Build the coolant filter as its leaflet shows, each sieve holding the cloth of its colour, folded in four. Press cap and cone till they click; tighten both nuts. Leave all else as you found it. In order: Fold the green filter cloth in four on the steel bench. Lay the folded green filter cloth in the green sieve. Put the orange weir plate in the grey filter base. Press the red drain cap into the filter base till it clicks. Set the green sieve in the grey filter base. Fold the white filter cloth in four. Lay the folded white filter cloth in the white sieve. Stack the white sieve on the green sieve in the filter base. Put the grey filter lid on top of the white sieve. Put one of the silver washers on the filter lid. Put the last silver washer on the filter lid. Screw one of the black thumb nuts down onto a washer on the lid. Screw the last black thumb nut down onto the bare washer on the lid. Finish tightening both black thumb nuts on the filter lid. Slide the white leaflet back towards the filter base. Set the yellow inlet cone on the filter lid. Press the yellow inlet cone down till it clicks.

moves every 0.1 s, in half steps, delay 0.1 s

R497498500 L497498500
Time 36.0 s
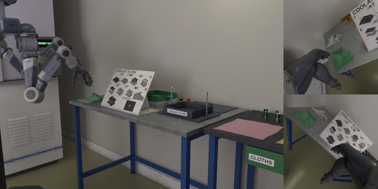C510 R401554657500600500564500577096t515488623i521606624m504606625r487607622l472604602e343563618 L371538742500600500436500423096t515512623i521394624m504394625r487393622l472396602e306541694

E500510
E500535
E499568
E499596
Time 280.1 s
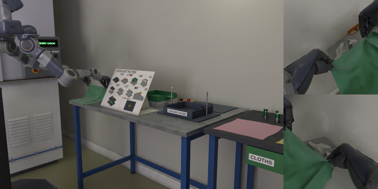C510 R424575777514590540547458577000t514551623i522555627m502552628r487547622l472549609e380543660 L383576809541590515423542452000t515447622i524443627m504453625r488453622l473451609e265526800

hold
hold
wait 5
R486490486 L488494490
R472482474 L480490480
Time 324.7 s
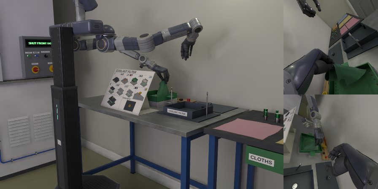C510 R567514671498598518486482597025t515527624i521567625m504567625r487567621l473569610e504491628 L539559722533594498421529554000t517453625i523443627m504451626r487453622l472451610e440485772

L475510521513500513500
L476514519515500513500
L476516519517500514500
L476514519516500515500
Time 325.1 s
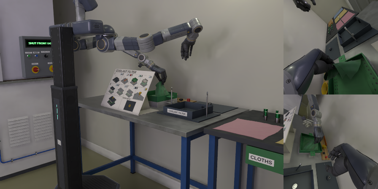C510 R567514671498598518486482597025t515527624i521567625m504567625r487567621l473569610e504491628 L534562727524597506419517556000t517453625i523442627m504451626r487453622l472451610e440480771

L477514522516500515500
L478516521514500514500
L479514516513500513500
L480514515512500510500
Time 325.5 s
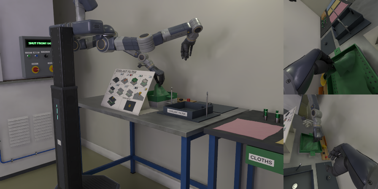C510 R567514671498598518486482597025t515527624i521567625m504567625r487567621l473569610e504491628 L530566732513598518418501557000t517453625i523442627m504451626r487453622l472451610e440478769

L482514516511500509500
L482516516512500510500e503514497
L482516516512500510500e504522501
L486512511508500509500
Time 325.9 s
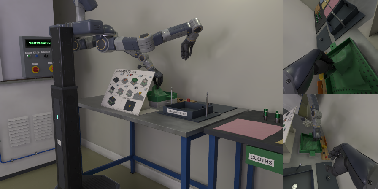C510 R567514671498598518486482597025t515527624i521567625m504567625r487567621l473569610e504491628 L526569736506596526418489557000t518453625i523442628m505451626r487453622l472451610e441478767

hold
L494500501
L496498499
hold
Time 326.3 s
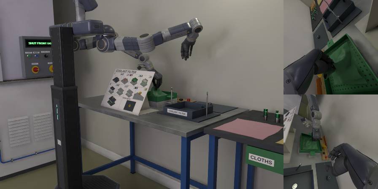C510 R567514671498598518486482597025t515527624i521567625m504567625r487567621l473569610e504491628 L524571738502595530419484556000t518453625i523442628m505451626r487453622l472451610e441480768

hold
L495500503
L491502511
L489504517
L489506517
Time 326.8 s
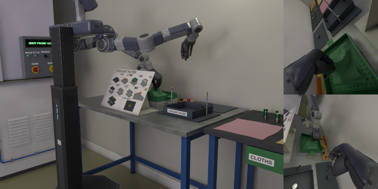C510 R567514671498598518486482597025t515527624i521567625m504567625r487567621l473569610e504491628 L524572739502595530419484556000t518453625i523442628m505451626r487453622l472451610e441480768

L487508515
L487506515
L490508515
L493510515
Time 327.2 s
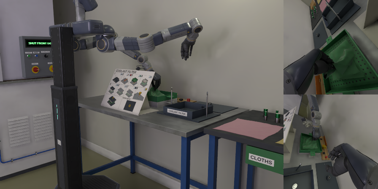C510 R567514671498598518486482597025t515527624i521567625m504567625r487567621l473569610e504491628 L522573743502595530419484556000t518453625i523442628m505451626r487453622l472451610e440480771

L495514516
L495514516
L495514516
L493512515
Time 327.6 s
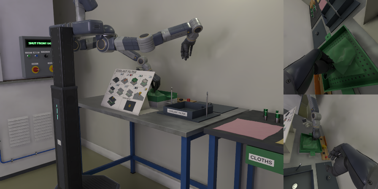C510 R567514671498598518486482597025t515527624i521567625m504567625r487567621l473569610e504491628 L521577746502595530419484556000t518453625i523442628m505451626r487453622l472451610e439482773

L495512512
L495512509
L496510507
L496510507
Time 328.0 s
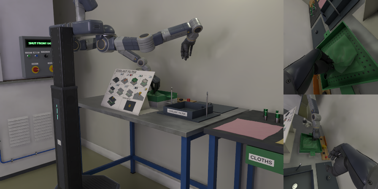C510 R567514671498598518486482597025t515527624i521567625m504567625r487567621l473569610e504491628 L521580749502595530419484556000t518453625i523442628m505451626r487453622l472451610e439484775

L496510507
L498510509
L498506506
L496502502
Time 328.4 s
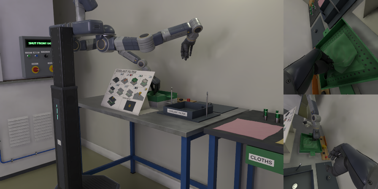C510 R567514671498598518486482597025t515527624i521567625m504567625r487567621l473569610e504491628 L521583750502596530419484556000t518453625i523442628m505451626r487453622l472451610e439487775

L496498499501500498500
hold
hold
hold
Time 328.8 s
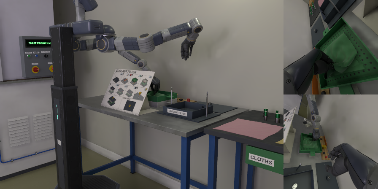C510 R567514671498598518486482597025t515527624i521567625m504567625r487567621l473569610e504491628 L521583750502595530419484556000t518453625i523442628m505451626r487453622l472451610e439486775

L495490496
L494482492
L492478491
L492478491
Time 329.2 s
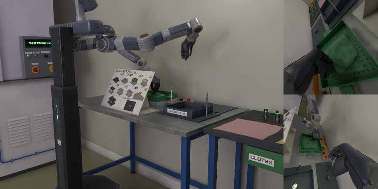C510 R567514672498598518486482597025t515527624i521567625m504567625r487567621l473569610e504491628 L521580749502595530419484556000t518453625i523442628m505451626r487453622l472451610e439484775

L492480488
L493480489
L492480491497500503500
L492482494496500505500
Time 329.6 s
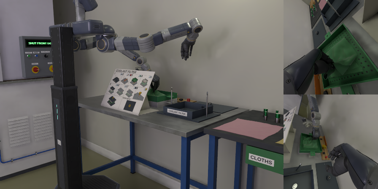C510 R567514671498598518486482597025t515527624i521567625m504567625r487567621l473569610e504491628 L520576747502595530419484556000t518453625i523442628m505451626r487453622l472451610e439480774

L494484495496500505500
L494484495496500505500
L494484495495500503500
L494486495495500503500
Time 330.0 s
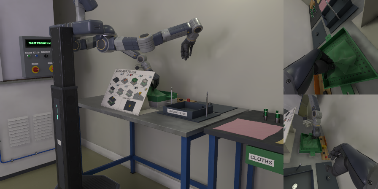C510 R567514671498598518486482597025t515527624i521567625m504567625r487567621l473569610e504491628 L519573746499596527419483557000t518453625i523442628m505451626r487453622l472451610e438479776

L493492496
hold
hold
L497498500
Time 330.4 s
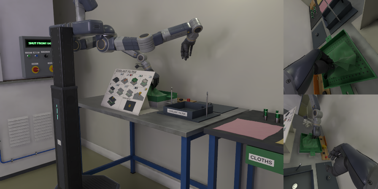C510 R567514671498598518486482597025t515527624i521567625m504567625r487567621l473569610e504491628 L518572745497597525420483557000t518453625i523442628m505451626r487453622l472451610e438479777

hold
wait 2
L499504502
L502510504
L503512505
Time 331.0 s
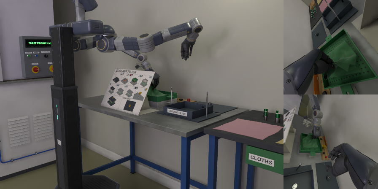C510 R567514671498598518486482597025t515527624i521567625m504567625r487567621l473569610e504491628 L519573745497597525420483557000t518453625i523442628m505451626r487453622l472451610e438481776

L503512505
L503512505
L503512505
L503512505
